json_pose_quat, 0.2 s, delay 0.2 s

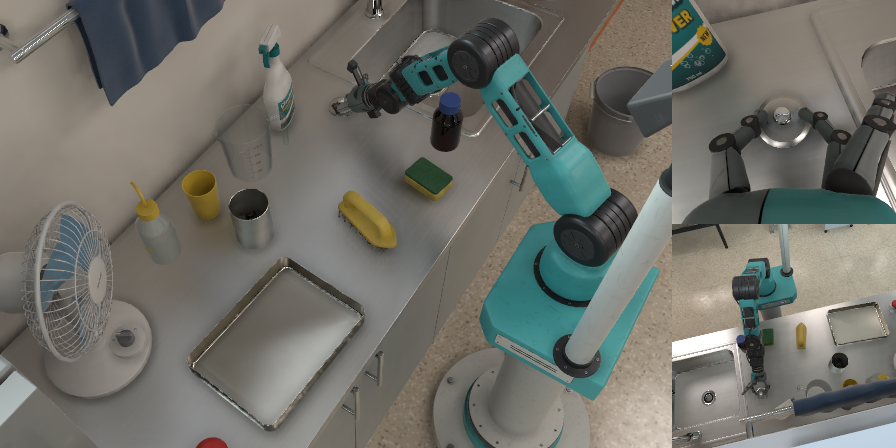R 690 -136 26, 76 -15 -63, -20 -98 0, 32, tips 0 -25 122, 19 86 109, 0 22 123, -19 85 109. Camera -22 871 1251, 35 -46 -82, -83 -56 -3
{"arm": {"position": [0.690, -0.136, 0.026], "rotation": [0.043, 0.900, -0.089, 0.425], "gripper": 0.032, "thumb": [0.000, -0.025, 0.122], "index": [0.019, 0.086, 0.109], "middle": [0.000, 0.022, 0.123], "ring": [-0.019, 0.085, 0.109]}}

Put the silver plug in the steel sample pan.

{"arm": {"position": [0.690, -0.136, 0.025], "gripper": 0.022, "thumb": [0.000, -0.019, 0.122], "index": [0.019, 0.087, 0.109], "middle": [0.000, 0.017, 0.123], "ring": [-0.019, 0.086, 0.109]}}
